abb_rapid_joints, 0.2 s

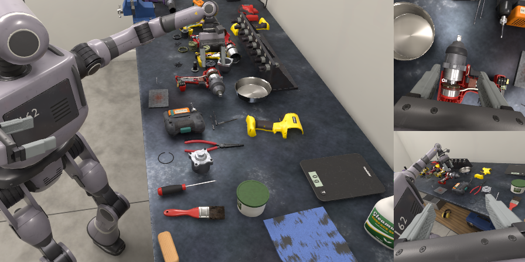R joints 52 31 -1 129 -74 86 -1, 326 -115 313, 12 96 -27, 99 -13 0, 94. L joints -32 82 58 66 -83 104 -71, 326 652 121, 30 -29 -91, -71 -71 0, 70. Torso joints 339. Camera 990 -399 876, -43 60 -67, 82 58 0
T_ROB_R: MoveAbsJ [51.9,30.5,-1.1,128.8,-74.1,85.9,-0.8], vmax, fine, tool0;
T_ROB_R: g_MoveTo 94.0;
T_ROB_L: MoveAbsJ [-31.9,82.5,58.2,65.5,-82.7,103.7,-70.7], vmax, fine, tool0;
T_ROB_L: g_MoveTo 70.0;
Set_torso [339.1];

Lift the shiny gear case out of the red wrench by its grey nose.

T_ROB_L: MoveAbsJ [-32.3,82.4,56.6,65.2,-81.9,101.8,-71.3], vmax, fine, tool0;
